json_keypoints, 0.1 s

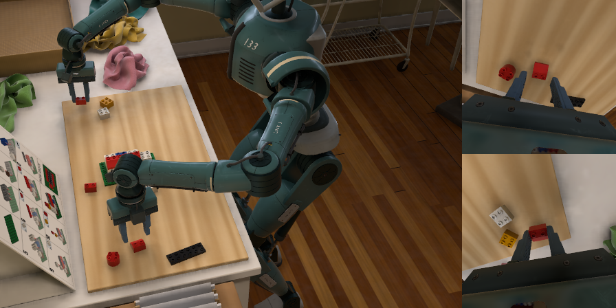R 578 -241 860, -1 0 -100, 99 -14 -1, 31. L 501 372 866, 0 1 -100, -98 -20 0, 47. Base. Camera 584 1429 2035, -22 -72 -66, -96 27 3
{"right": {"points": [578.8, -240.8, 980.2, 552.8, -237.0, 860.4, 602.8, -244.1, 859.9]}, "left": {"points": [501.6, 371.4, 986.4, 468.5, 365.5, 866.5, 533.7, 378.6, 866.3]}, "base": [0.0, 0.0, 0.000]}

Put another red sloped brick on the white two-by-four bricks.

{"right": {"points": [564.6, -202.3, 998.4, 544.6, -200.2, 878.6, 582.1, -204.7, 878.2]}, "left": {"points": [501.5, 371.5, 986.4, 468.5, 365.5, 866.4, 533.7, 378.7, 866.3]}}
